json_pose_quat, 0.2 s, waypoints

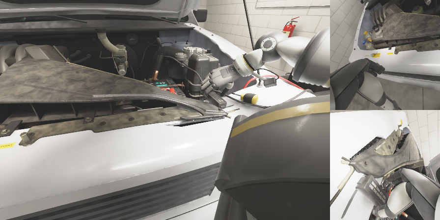R 417 -571 928, 25 -40 -88, 81 59 -4, 47, tips 12 9 104, 18 69 105, 3 70 106, -11 69 102, -23 71 92. L 491 -74 1168, -17 0 -99, -99 0 17, 81, tips 13 10 103, 18 -89 104, 3 -89 105, -11 -90 102, -24 -88 86. Camera 334 -78 1167, 41 -73 -54, -87 -49 0
{"right": {"position": [0.417, -0.571, 0.928], "rotation": [0.207, 0.436, 0.867, -0.126], "gripper": 0.047, "thumb": [0.012, 0.009, 0.104], "index": [0.018, 0.069, 0.105], "middle": [0.003, 0.070, 0.106], "ring": [-0.011, 0.069, 0.102], "little": [-0.023, 0.071, 0.092]}, "left": {"position": [0.491, -0.074, 1.168], "rotation": [0.060, 0.704, -0.705, -0.061], "gripper": 0.081, "thumb": [0.013, 0.010, 0.103], "index": [0.018, -0.089, 0.104], "middle": [0.003, -0.089, 0.105], "ring": [-0.011, -0.090, 0.102], "little": [-0.024, -0.088, 0.086]}}

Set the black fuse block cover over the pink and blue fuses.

{"right": {"position": [0.417, -0.570, 0.919], "thumb": [0.013, 0.009, 0.104], "index": [0.018, 0.070, 0.105], "middle": [0.003, 0.069, 0.106]}}
